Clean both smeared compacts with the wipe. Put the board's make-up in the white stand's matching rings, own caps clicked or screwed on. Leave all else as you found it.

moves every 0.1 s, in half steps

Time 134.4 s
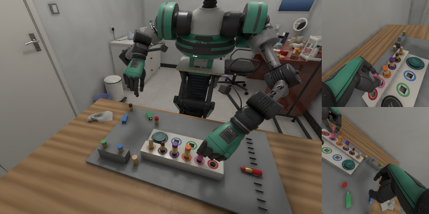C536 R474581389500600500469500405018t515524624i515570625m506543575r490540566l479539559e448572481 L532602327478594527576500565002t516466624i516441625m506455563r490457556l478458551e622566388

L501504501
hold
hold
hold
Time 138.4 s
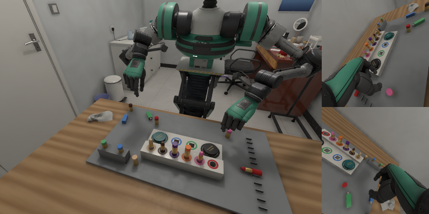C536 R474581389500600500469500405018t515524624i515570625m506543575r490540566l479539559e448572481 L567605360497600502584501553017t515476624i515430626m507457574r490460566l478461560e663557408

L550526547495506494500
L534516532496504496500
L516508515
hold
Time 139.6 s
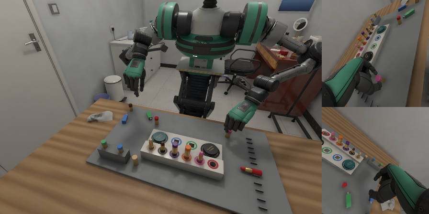C536 R474581389500600500469500405018t515524624i515570625m506543575r490540566l479539559e448572481 L573614365501600501586499552010t515472624i515436626m507457574r490460566l478461560e669551414

L500520500i500507499
Lt500500499i500504499
Lt500496498i501508497m500500499r500500498l501499499
Lt501492497i502512496m500500497r500500497l501499497
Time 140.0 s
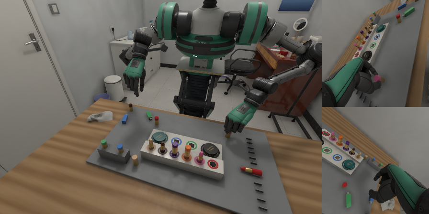C536 R474581389500600500469500405018t515524624i515570625m506543575r490540566l479539559e448572481 L573616365501600500586499552007t515471624i516440625m507457574r490460565l479461559e669552414

Lt501489497
Lt501488497i502511497m500500497r500500497l501500497
Lm500500497r500500497l501500498
Lm500500497l501500498
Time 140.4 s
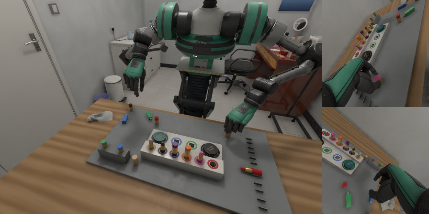C536 R474581389500600500469500405018t515524624i515570625m506543575r490540566l479539559e448572481 L573616365501600501586499552006t515470624i516440626m507457570r490460562l479460556e669552414

Lm500500497r500500497l500500498
hold
Lm500500497r500499497l500500498
L499490499
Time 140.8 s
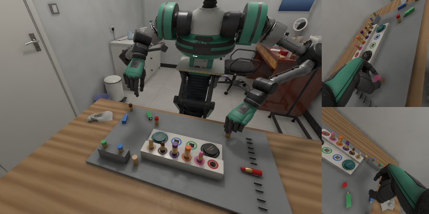C536 R474581389500600500469500405018t515524624i515570625m506543575r490540566l479539559e448572481 L573616365501600501586499552006t515470624i516440626m507456566r490460559l479460553e669552414

L495472494m500500497r500499498l500499498
L479452479
L458440462
L441438446t502489497m500499498r500499499l500499499
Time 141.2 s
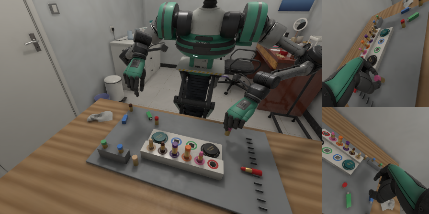C536 R475581390500600500469500405018t515524624i515570625m506543575r490540566l479539559e448572481 L569608362501600501586499552006t515470624i516440626m507457564r490459557l478459552e666554411

L433438437e431538441
L430438434e423528435
L429438435m500499500r499499499
L430438437499500501500
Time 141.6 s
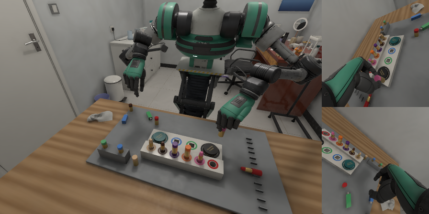C536 R474581389500600500469500405018t515524624i515570625m506543575r490540566l479539559e448572481 L554594348501600501586499551007t516470624i516440626m507455563r490458556l478459551e651561398

L430438437
L430440434
L429442432
L433466437
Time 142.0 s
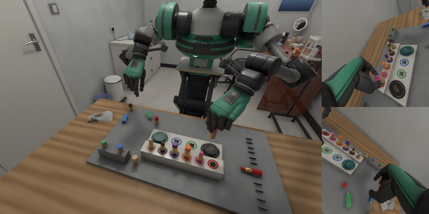C536 R474581389500600500469500405018t515524624i515570625m506543575r490540566l479539559e448572481 L539583334501600501586499551007t516470624i516440626m507455563r489458556l478459551e632560387

L441508446
L458542462
L480550480
L495536494
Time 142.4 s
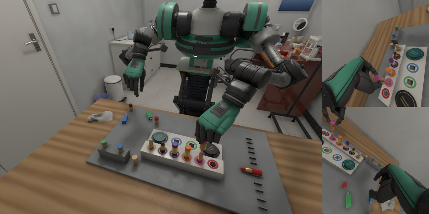C536 R474581389500600500469500405018t515524624i515570625m506543575r490540566l479539559e448572481 L532589328501600501586499551007t516470624i516440626m507455563r489458556l478459551e621560384

L503520500
hold
hold
hold
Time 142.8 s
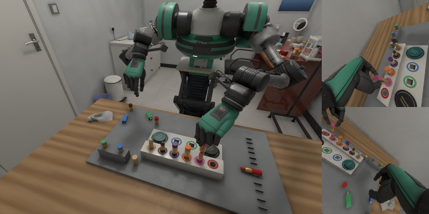C536 R474581389500600500469500405018t515524624i515570625m506543575r490540566l479539559e448572481 L532591328500600500586500551007t516470624i516440626m507455563r489458556l478459551e622561385

hold
L499506499
L497514497499500499500
L499520499
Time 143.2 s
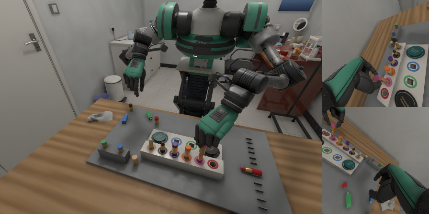C536 R474581389500600500469500405018t515524624i515570625m506543575r490540566l479539559e448572481 L532593328501600500586499551007t516470624i516440626m507455563r489458556l478459551e621561385

L500522500
L500530500
L500536500
L500536500
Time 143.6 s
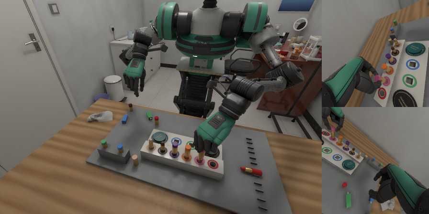C536 R474581389500600500469500405018t515524624i515570625m506543575r490540566l479539559e448572481 L532599328501600500586499551007t516470624i516440626m507455563r489458556l478459551e621563386

L500528500
L500516500
hold
hold
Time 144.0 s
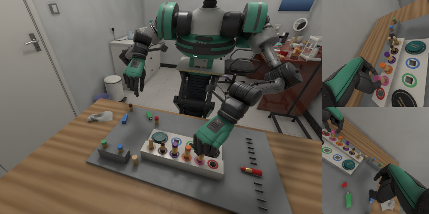C536 R474581389500600500469500405018t515524624i515570625m506543575r490540566l479539559e448572481 L531602327501600500586499551007t516470624i516440626m507455563r489458556l478459551e621564387

L501502501t501492498i501508498r500499500
Lt500497499i500503499r500499500
Lt500501500i500499500r500501500
L500502500t500501500i500499500r500501500
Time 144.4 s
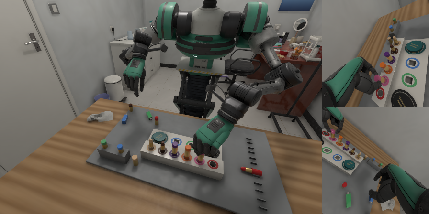C536 R474581389500600500469500405018t515524624i515570625m506543575r490540566l479539559e448572481 L532602328501600500586499551009t516471624i516439626m507455563r490458556l478459551e621565387

Lt500502500i500498500
Lt500503500i500498500
Lt500504500i499497500
L500498500t500502500i499495500m500500502r500501502l500501501
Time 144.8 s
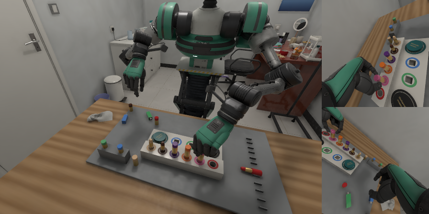C536 R474581389500600500469500405018t515524624i515570625m506543575r490540566l479539559e448572481 L532602328501600500586499551014t515474624i515436626m507455563r490458556l478459551e621565387

L500488500t500499500i500497500m500502506r500503503l501503503
L500480500t499496500i500505499m499502511r500501510l501502508
L500474500t500491500
L500478500i500506500r500499506
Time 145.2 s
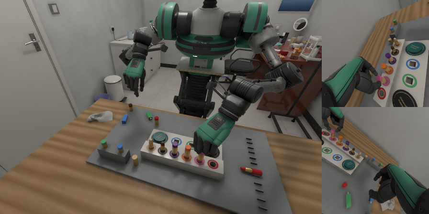C536 R474581389500600500469500405018t515524624i515570625m506543575r490540566l479539559e448572481 L532599328501600500586499551006t515469624i515439625m506457573r490460565l479461559e621564386

L500484500t500496500i500504500
Lt500496500i501504500
Lt500499499
L500502500t500493498i501507498m500500498r500500498l500500499
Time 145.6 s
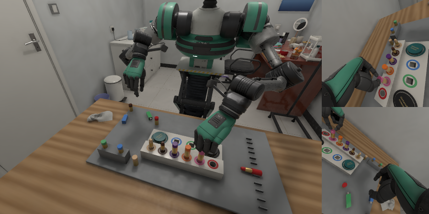C536 R474581389500600500469500405018t515524624i515570625m506543575r490540566l479539559e448572481 L532597328501600500586499551000t515465624i516443625m506457574r490460566l479461559e621563386

L500508500t499500500i500501500m500499500r501500500l500500501
L500516500t500495499i500505498m500500499r500500499l500500499
L500520500t501490497i501509496m500500497r500500497l501500498
L503524500t500502501i499498501m500500501r500500501l501500500
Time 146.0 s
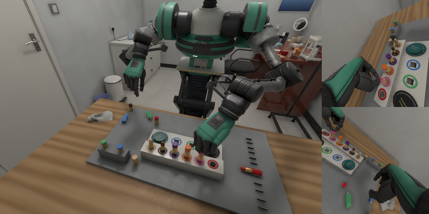C536 R474581390500600499469500405018t515524624i515570625m506543575r490540566l479539559e448572481 L531599327500600499586500551000t515462623i517448623m506456572r490460564l479461558e621564386

L504532502t501495498i500503499m500500501r500500501
L504536502t501495498i500503499m500500499r500499499l500500499
L504536502t501493498i500503499m500500497r500500497
Lt501491498i500504499
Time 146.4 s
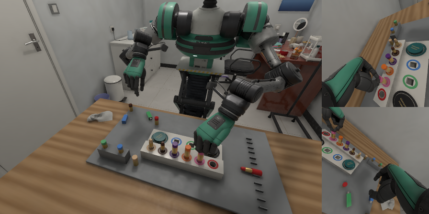C536 R475581390500600499469499405018t515524624i515570625m506543575r490540566l479539559e448572481 L531599328499600498586501551000t515463623i517450623m506456571r490459563l479461557e621564386

Lt502490497i501505498m500500497r500500497l500500498
hold
Lt502488496i501507497m500500497r500500497l501499498
hold
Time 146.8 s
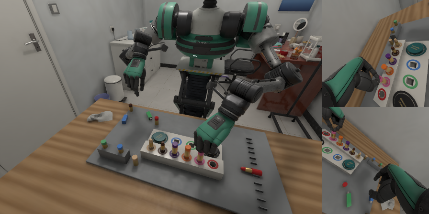C536 R475581390500600499469499405018t515524624i515570625m506543575r490540566l479539559e448572481 L531599327500600499586501551000t514461623i517451622m506456568r490460560l479460555e621564386

Lt502487496i501508497m500500497r500500497l501499498
hold
L503526500t502490497i501505498
L504508499t501499499i499496501m500500502r500500502l500500502
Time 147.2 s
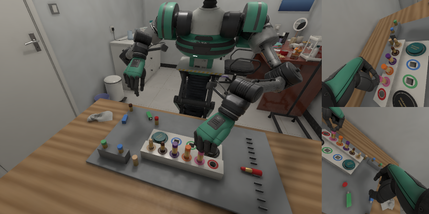C536 R475581390500600499469499405018t515524624i515570625m506543575r490540566l479539559e448572481 L531599328500600499586500551000t514461623i517451622m506456566r491459558l479460553e621564386

L504488499500496494500t501509501i498485503m500500505r500500504l500501503e505488493
L507468499495490491500t501513501i498481503m500500504
L514458501491484487500i498483502
L527466503485478481500t500507501i499492501m500500502r499500502l500500502
